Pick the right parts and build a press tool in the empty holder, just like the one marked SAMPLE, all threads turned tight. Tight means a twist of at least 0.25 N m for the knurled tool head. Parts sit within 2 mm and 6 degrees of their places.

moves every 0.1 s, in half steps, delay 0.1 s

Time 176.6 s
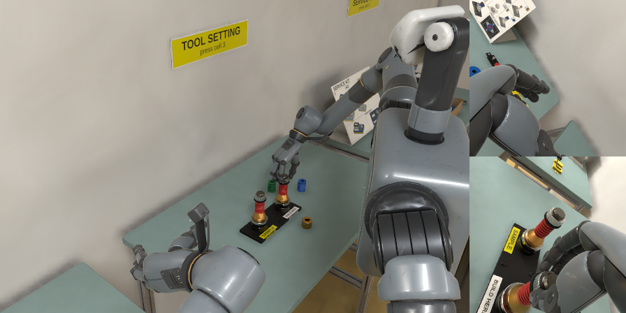C530 R545701564500600500420500439026t519526623i525565624m506571624r487542557e616594547 L472624392497530595589458516096t517513622i529394623m506393625r482393621e559651314

R496498503500510500500
R494496503499538502500
R494498503501558503500t502524492
R497498505503542499500t502526491i499492498m500482494
Rt500520494i500496500
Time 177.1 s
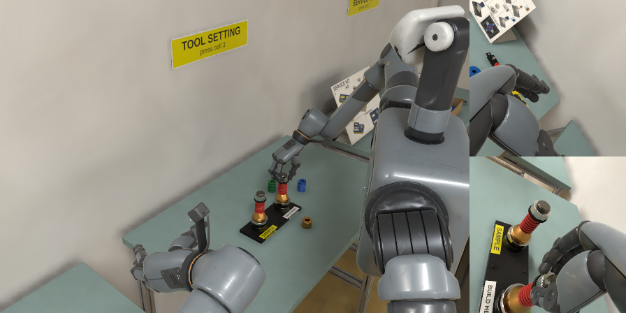C530 R545701563500600500406500465017t521533622i525560622m506572625r486543557e616588546 L472624391497529595589458516096t517513622i529394623m506393625r482393621e560651314

Rt498517495i500497500m500480493
Rt498516495i500499500
Rt498511497m500488496
Rt499503499i500501500m500496499 L500500504
Rt500499500m500501500
Ri500502500m500501500
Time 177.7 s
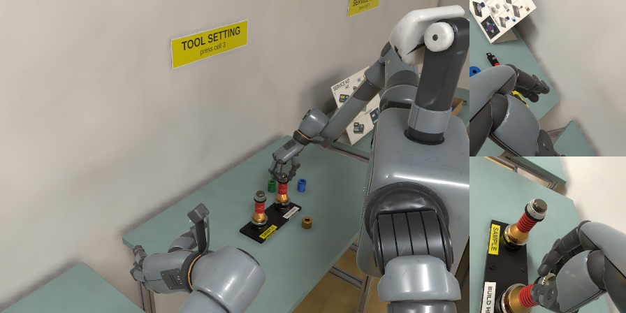C530 R545701563500600500406500466018t521531623i525559623m506572625r486543557e616587546 L472624391497529596589458516096t517513622i529394623m506393625r482393621e559651314

Rt500499500i500502500m500502500
Rt499498499i500503500m500502499
Rt498491500i501510501m500506499r500499502 L500500500
Rt496483500i502518501m500511499r500499505
Rt494481501i502521501m500508500r500499505
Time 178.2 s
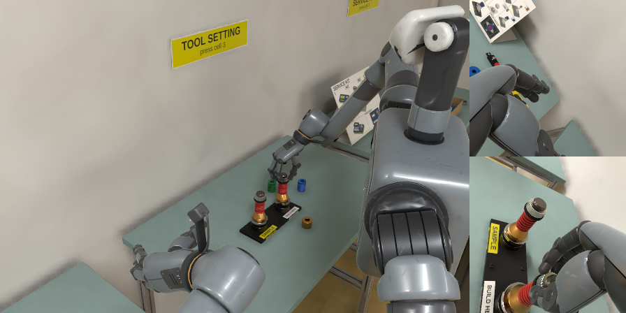C530 R545701564500600501406501466030t521525622i525567623m506577624r487542558e616587546 L472624392497530595589458516096t517513622i529394623m506393625r482393621e560651314

Rt496488501i501513501m500503500r500499505
Rt498497500i500503500m500497500r500499505
Rt500502500i500498500r500499504
R500498500i500497500r500499503
R500490500
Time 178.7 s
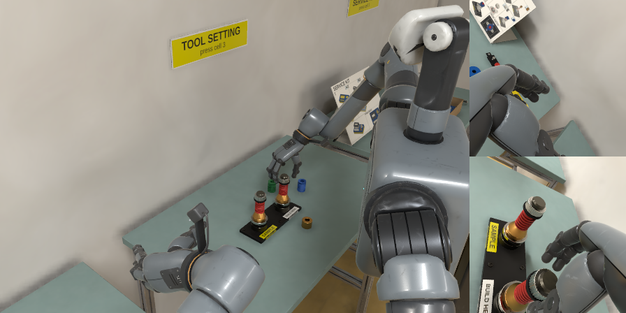C530 R545701565500600501406500466052t517513623i527581624m506581624r487540566e616587546 L472624392497530595589458516096t517513622i529394623m506393625r482393621e560651314

R500476500r500500501
R498458499
R499440497e502452479
R503424490
R507418483
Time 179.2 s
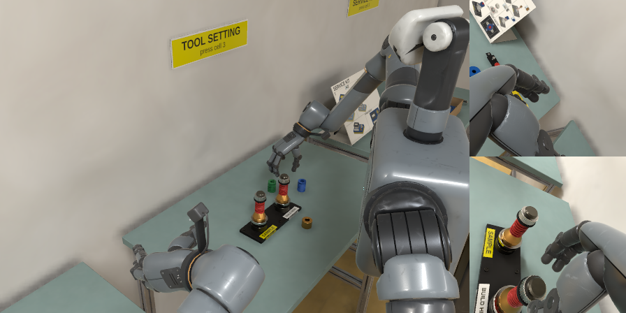C530 R545690564500600501406500466050t517513623i527580624m506580624r487540567e617576541 L472624392497530595589458516096t517513622i529394623m506393625r482393621e559651314

R510428476
R509444473
R509464478
R507478483
hold
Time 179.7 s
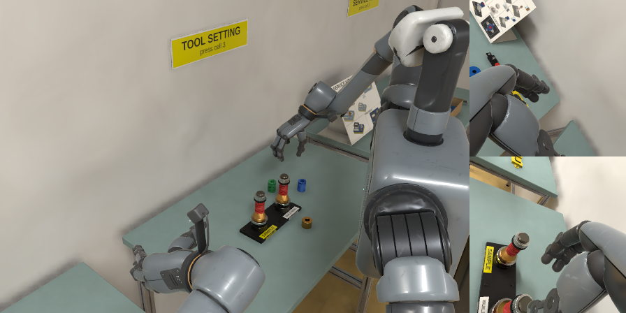C530 R547674558500600501406500466050t517513623i527580624m506580624r487540567e618563532 L472624391497530595589458516096t517513622i529394623m506393625r482393621e559651314

hold
hold
R500500500
hold
hold
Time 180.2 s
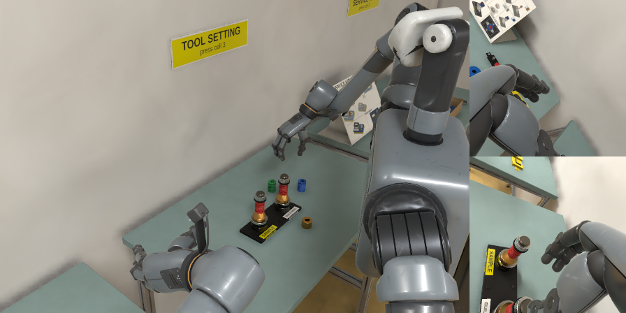C530 R547674558500600501406500466050t517513623i527580624m506580624r487540567e618563532 L472624392497530595589458516096t517513622i529394623m506393625r482393621e559651314

hold
hold
hold
hold
hold
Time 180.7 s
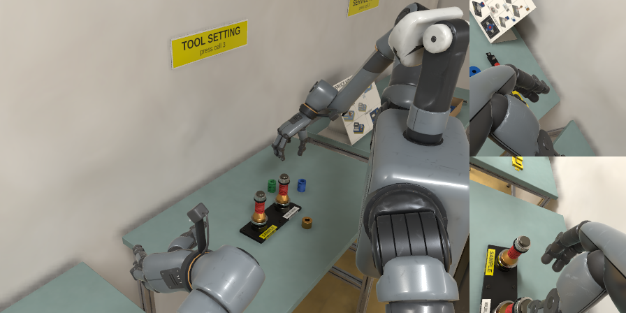C530 R547674558500600501406501466050t517513623i527580624m506580624r487540567e618563532 L472624392497530595589458516096t517513622i529394623m506393625r482393621e559651314

done
